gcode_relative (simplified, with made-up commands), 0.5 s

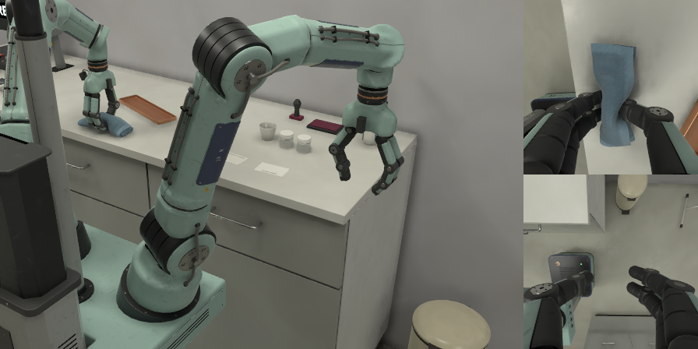R 385 -475 182, 0 0 -100, -5 -100 0, 58, tips 0 -41 177, 15 39 178, -15 39 178. L 566 476 29, 0 0 -100, 100 1 0, 6, tips 0 14 178, 15 -15 179, -15 -15 179. Camera -684 -843 766, 77 44 -46, 51 -86 2

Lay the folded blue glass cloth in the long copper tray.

T1 G91 G1 X0.0 Y0.0 Z0.0 A0.0 B0.0 C0.0 S58.0
T2 G91 G1 X24.2 Y-5.5 Z53.0 A0.0 B-0.1 C-1.0 S0.0
